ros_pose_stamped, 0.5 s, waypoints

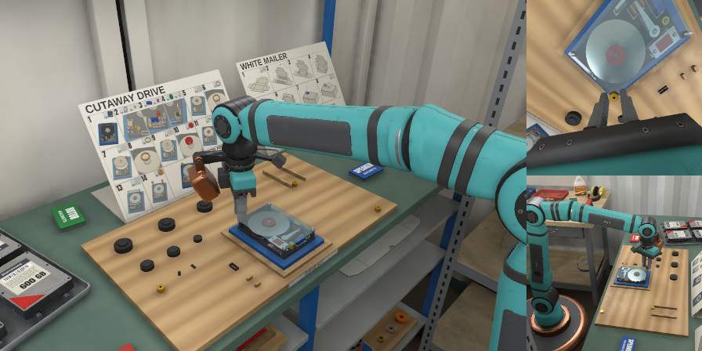R 675 -75 77, 0 0 -100, -76 65 0, 21. Base. Camera 170 556 647, 50 -71 -51, -81 -58 1
pose: {position: {x: 0.6746, y: -0.0751, z: 0.0771}, orientation: {x: 0.421, y: -0.907, z: 0.001, w: 0.001}}
gripper: {position: 0.0211}
base: {forward: 0.0000, left: 0.0000, turn_left: 0.000}

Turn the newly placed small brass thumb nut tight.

pose: {position: {x: 0.6746, y: -0.0749, z: 0.0765}, orientation: {x: 0.861, y: -0.508, z: 0.001, w: 0.000}}
base: {forward: 0.0000, left: -0.0001, turn_left: 0.000}
